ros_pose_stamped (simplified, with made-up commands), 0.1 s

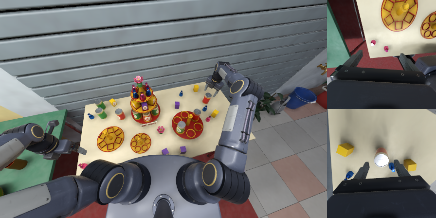R 650 -361 124, 0 0 -100, -76 -65 0, 74. L 175 439 222, 0 0 -100, 7 -100 0, 110. Base. Head 0 56. Camera 43 0 795, 56 0 -83, 0 -100 0
right_pose: {position: {x: 0.6502, y: -0.3608, z: 0.1239}, orientation: {x: 0.908, y: -0.418, z: 0.000, w: 0.000}}
right_gripper: {position: 0.0736}
left_pose: {position: {x: 0.1748, y: 0.4395, z: 0.2218}, orientation: {x: 0.999, y: 0.035, z: 0.000, w: 0.000}}
left_gripper: {position: 0.1100}
base: {forward: 0.0000, left: 0.0000, turn_left: 0.000}
head: {pan: 0.000, tilt: 0.979}

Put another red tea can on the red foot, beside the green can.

right_pose: {position: {x: 0.6511, y: -0.3607, z: 0.1202}, orientation: {x: 0.908, y: -0.419, z: 0.001, w: 0.000}}
left_pose: {position: {x: 0.1750, y: 0.4396, z: 0.2218}, orientation: {x: 0.999, y: 0.035, z: -0.001, w: 0.001}}
base: {forward: 0.0002, left: -0.0001, turn_left: 0.000}
head: {pan: -0.001, tilt: 0.978}
